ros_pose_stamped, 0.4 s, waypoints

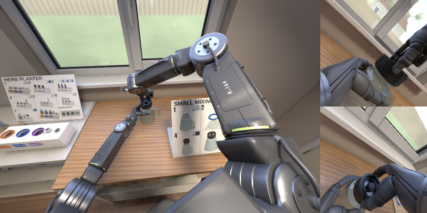R 603 -210 960, -1 -1 -100, 68 -73 0, 67, tips 13 -1 104, 20 78 105, 5 79 105, -8 34 53, -18 33 48. L 604 -206 895, -2 -100 -7, -100 2 0, 80, tips 14 9 103, 18 -82 105, 4 -84 106, -10 -86 103, -23 -88 85. Base. Head -29 43. Camera 126 -41 1374, 64 -36 -68, -49 -87 0
right_pose: {position: {x: 0.6025, y: -0.2097, z: 0.9595}, orientation: {x: 0.930, y: 0.368, z: -0.005, w: 0.003}}
right_gripper: {position: 0.0667}
right_thumb: {thumb_x: 0.0126, thumb_y: -0.0008, thumb_z: 0.1044}
right_index: {index_x: 0.0201, index_y: 0.0785, index_z: 0.1053}
right_middle: {middle_x: 0.0052, middle_y: 0.0785, middle_z: 0.1051}
right_ring: {ring_x: -0.0079, ring_y: 0.0342, ring_z: 0.0530}
right_little: {little_x: -0.0178, little_y: 0.0328, little_z: 0.0483}
left_pose: {position: {x: 0.6043, y: -0.2057, z: 0.8950}, orientation: {x: 0.511, y: -0.524, z: 0.477, w: 0.486}}
left_gripper: {position: 0.0798}
left_thumb: {thumb_x: 0.0135, thumb_y: 0.0093, thumb_z: 0.1032}
left_index: {index_x: 0.0178, index_y: -0.0819, index_z: 0.1053}
left_middle: {middle_x: 0.0041, middle_y: -0.0842, middle_z: 0.1060}
left_ring: {ring_x: -0.0102, ring_y: -0.0864, ring_z: 0.1034}
left_little: {little_x: -0.0232, little_y: -0.0882, little_z: 0.0849}
base: {forward: 0.0000, left: 0.0000, turn_left: 0.000}
head: {pan: -0.513, tilt: 0.742}

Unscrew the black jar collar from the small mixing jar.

right_pose: {position: {x: 0.6021, y: -0.2095, z: 0.9590}, orientation: {x: 0.626, y: 0.780, z: -0.002, w: 0.001}}
right_gripper: {position: 0.0521}
right_thumb: {thumb_x: 0.0126, thumb_y: 0.0158, thumb_z: 0.1053}
right_index: {index_x: 0.0199, index_y: 0.0694, index_z: 0.1060}
right_middle: {middle_x: 0.0051, middle_y: 0.0711, middle_z: 0.1050}
right_ring: {ring_x: -0.0089, ring_y: 0.0342, ring_z: 0.0510}
right_little: {little_x: -0.0173, little_y: 0.0328, little_z: 0.0452}
left_pose: {position: {x: 0.6044, y: -0.2057, z: 0.8947}, orientation: {x: 0.511, y: -0.524, z: 0.477, w: 0.486}}
left_gripper: {position: 0.0650}
left_thumb: {thumb_x: 0.0115, thumb_y: -0.0213, thumb_z: 0.1041}
left_index: {index_x: 0.0171, index_y: -0.0548, index_z: 0.1052}
left_middle: {middle_x: 0.0031, middle_y: -0.0662, middle_z: 0.1050}
left_ring: {ring_x: -0.0092, ring_y: -0.0794, ring_z: 0.1044}
base: {forward: 0.0001, left: 0.0003, turn_left: 0.001}
head: {pan: -0.510, tilt: 0.741}
